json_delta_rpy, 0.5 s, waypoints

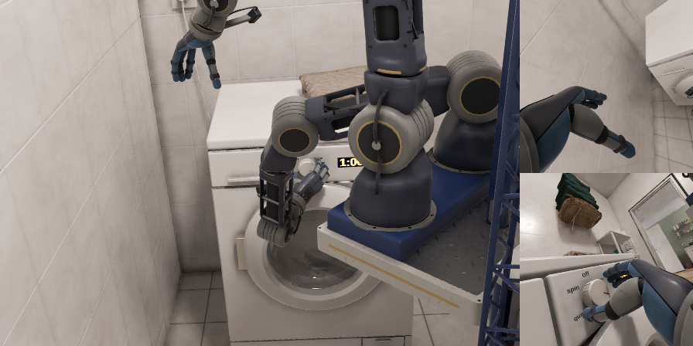R 656 -131 764, 71 -71 0, -61 -62 49, 62, tips 12 2 104, 18 76 106, 3 76 106, -10 73 102. L 599 223 1124, 0 0 -100, -100 0 0, 81, tips 13 10 103, 18 -89 104, 3 -89 105, -11 -90 102. Camera -357 924 1500, 67 -59 -45, -68 -73 -7

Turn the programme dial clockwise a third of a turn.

{"right": {"position": {"x": -51.5, "y": 52.5, "z": 15.8}, "grip": 0.76, "thumb": {"thumb_x": 0.0, "thumb_y": 1.1, "thumb_z": 0.4}, "index": {"index_x": 0.0, "index_y": -0.1, "index_z": 0.0}, "middle": {"middle_x": 0.0, "middle_y": 0.9, "middle_z": 0.0}, "ring": {"ring_x": 0.0, "ring_y": 2.4, "ring_z": 0.0}}, "left": {"position": {"x": 0.0, "y": 0.0, "z": 0.1}, "rotation": {"roll": 0.0, "pitch": -0.1, "yaw": 0.0}}}
